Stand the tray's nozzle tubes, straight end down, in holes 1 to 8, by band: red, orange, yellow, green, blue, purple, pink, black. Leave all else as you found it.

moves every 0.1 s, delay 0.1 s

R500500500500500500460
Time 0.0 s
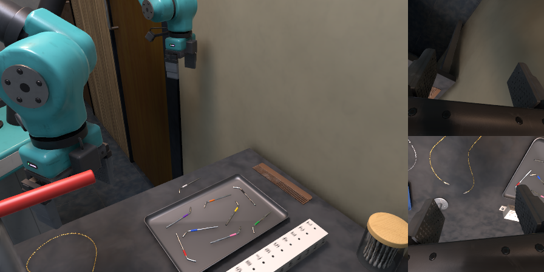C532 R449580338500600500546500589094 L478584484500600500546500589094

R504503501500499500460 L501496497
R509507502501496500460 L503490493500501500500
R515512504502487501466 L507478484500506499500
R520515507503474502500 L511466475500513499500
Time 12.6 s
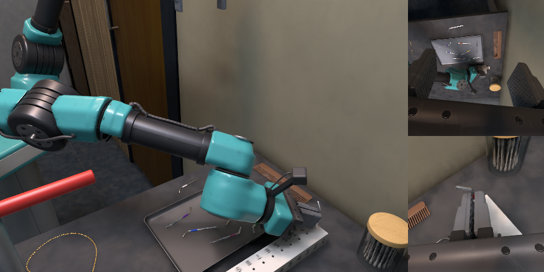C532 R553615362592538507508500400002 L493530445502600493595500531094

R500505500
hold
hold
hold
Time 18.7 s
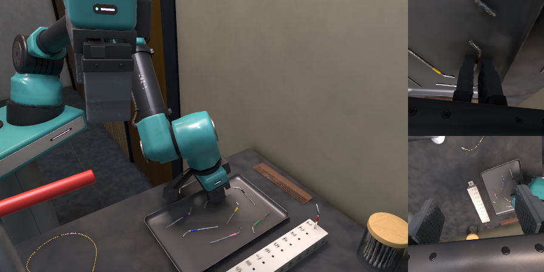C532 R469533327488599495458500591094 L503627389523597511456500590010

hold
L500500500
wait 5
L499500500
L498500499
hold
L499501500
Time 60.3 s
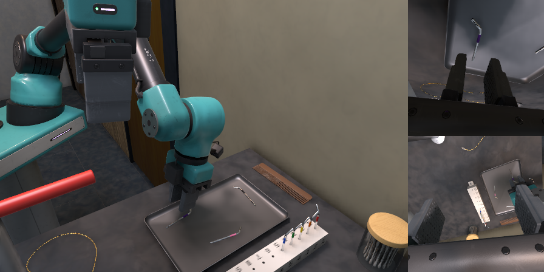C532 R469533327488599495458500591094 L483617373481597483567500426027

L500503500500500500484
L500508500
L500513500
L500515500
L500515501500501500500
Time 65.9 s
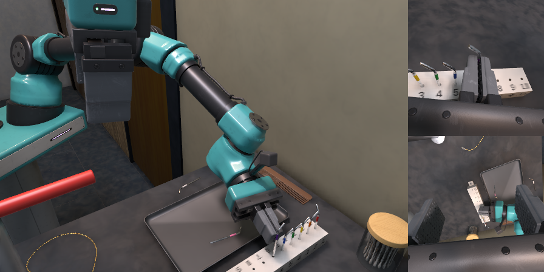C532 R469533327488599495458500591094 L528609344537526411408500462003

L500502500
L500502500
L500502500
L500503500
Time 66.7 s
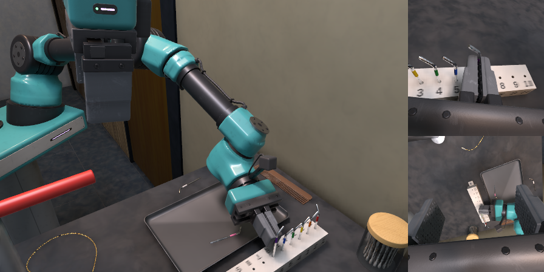C532 R469533327488599495458500591094 L528612345537526411408500462003

L500505500
L500505500
L500505500
L500505500
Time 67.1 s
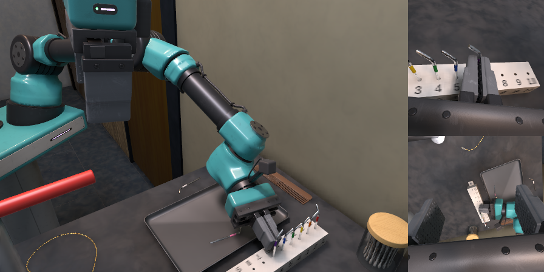C532 R469533327488599495458500591094 L528614344537526411408500462003

L500503500
hold
hold
L500501500500500500511
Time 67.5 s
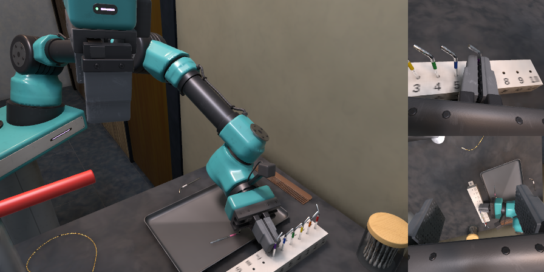C532 R469533327488599495458500591094 L528616344537526411408500462003

hold
L500500500
hold
L499499501
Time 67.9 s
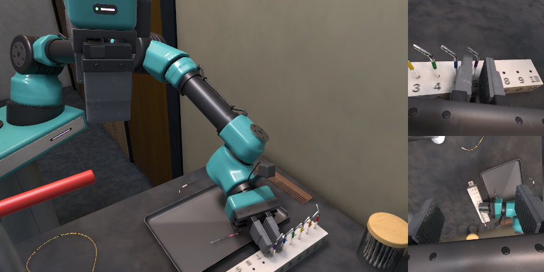C532 R469533327488599495458500591094 L528616344537526411408500462014

L498497505
L496494511
L492489522
L488485531501502497513
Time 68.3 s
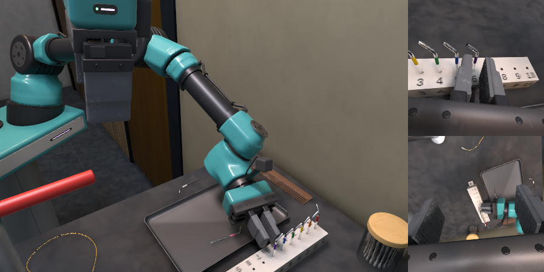C532 R469533327488599495458500591094 L527614348537526411408500462014

L489484533506510485500
L492488529512519472500
L497491522515524465500
L501494514515526463500
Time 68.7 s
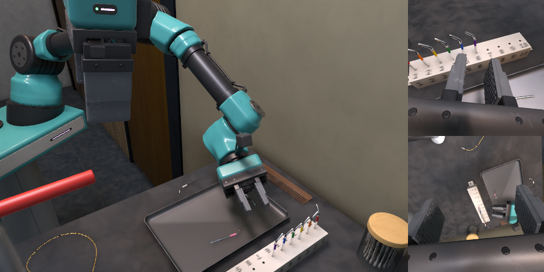C532 R469533327488599495458500591094 L523608361528528408407531481027

L502495508514527461500
L502495505514528461500
L501495503513529461500
L501495502512529462500
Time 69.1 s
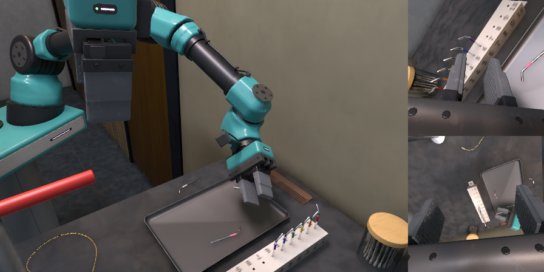C532 R469533327488599495458500591094 L523605365506539408449580531027

L500496500512529463500
L499496498511531463500
L497497497511533464500
L496498497511533465500
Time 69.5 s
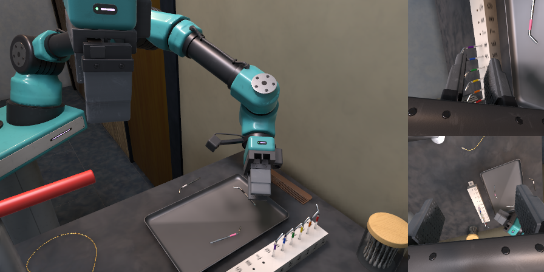C532 R469533327488599495458500591094 L523604365490555417518583553027

L495499496510534466500
L494501495510535467500
L494502495510536468500
L492503495511537470500
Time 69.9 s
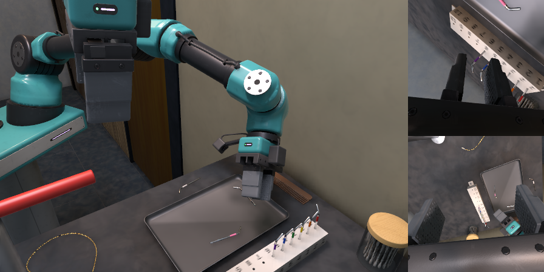C532 R469533327488599495458500591094 L521603363484572432573555541027

L491505495512538472500
L491506496512539473500
L492508497513539475500
L492509498514539476500
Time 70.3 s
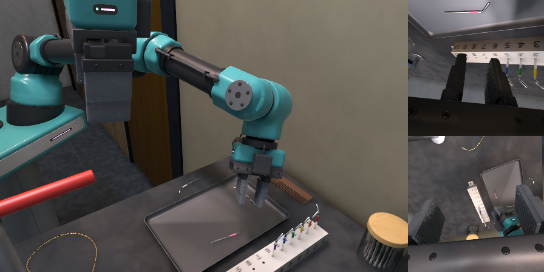C532 R469533328488599495458500591094 L517606362487591460599509487027

L491511498515541478500
L492510500517541479500
L493512501519541481500
L495510502519539483500
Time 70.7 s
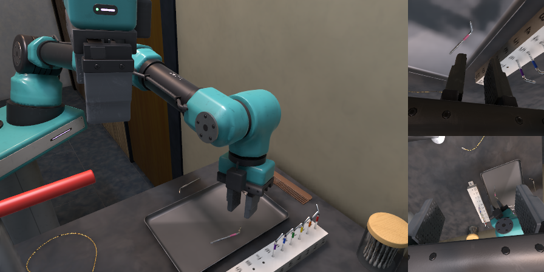C532 R469533327488599495458500591094 L514610362499599485577491437027

L496513501517532487500
L497511501514525490500
L499513500509514495500
L499512499504505498500
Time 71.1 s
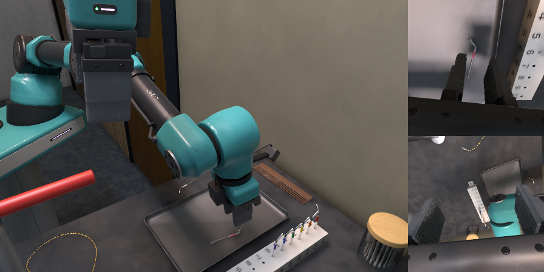C532 R469533327488599495458500591094 L513615362515599506541499409027

L499508499
hold
hold
L500505500500500500484
L500511500
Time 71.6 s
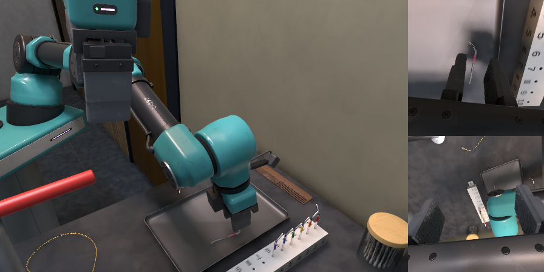C532 R469533327488599495458500591094 L513617362516598507540500408027

L500515500
L500516500
L499515500
L500512500
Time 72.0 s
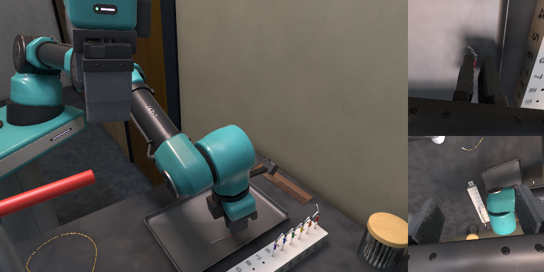C532 R469533327488599495458500591094 L513624362516598507540501408011

L500508500
L500506500
L500504500
hold
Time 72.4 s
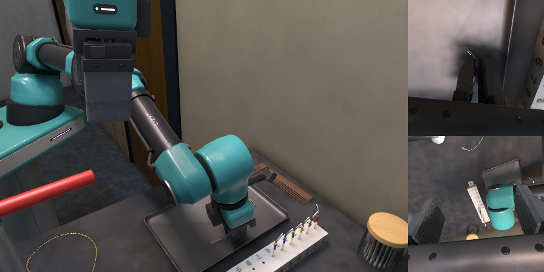C532 R469533327488599495458500591094 L513627362516598507540500408011

L500502500
L500502500500500500490
hold
hold
hold
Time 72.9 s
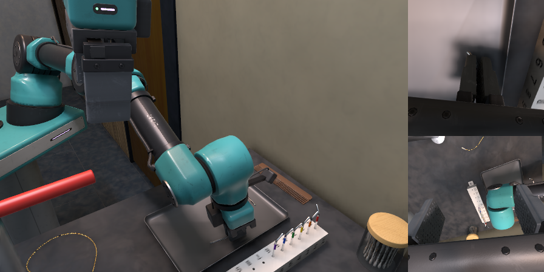C532 R469533327488599495458500591094 L513627362516598507540500408003

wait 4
L500498500
L499493501500498500500
L498486503500491500500
L496483505499482501500
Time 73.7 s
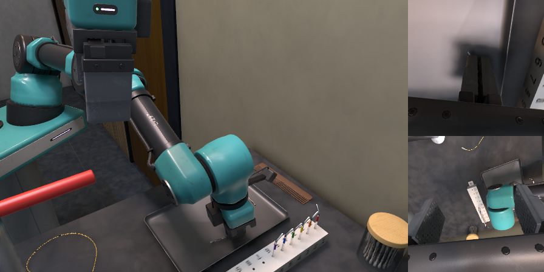C532 R469533327488599495458500591094 L513625362516598508542500409003

L493488507499472501500
L492495509500466501500
L494501509501467500500
L496505508501472499500
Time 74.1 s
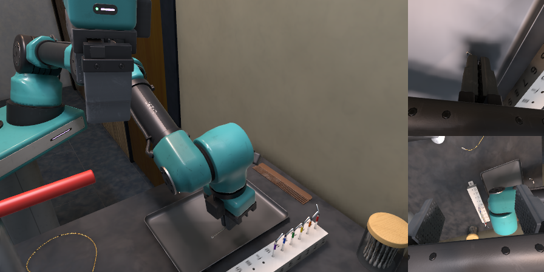C532 R469533327488599495458500591094 L510621365511599512572500431003

L496511506501482500500
L497513504501491500500
L499511502
L500506501
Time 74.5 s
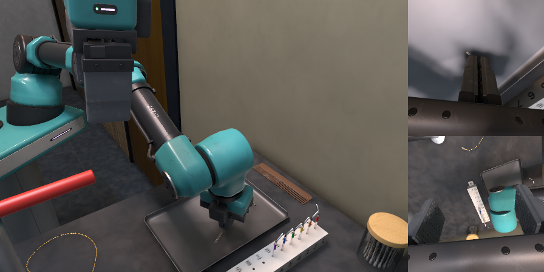C532 R469533327488599495458500591094 L508625368508598516589500455003

L500503501
hold
hold
L500500500500500500511
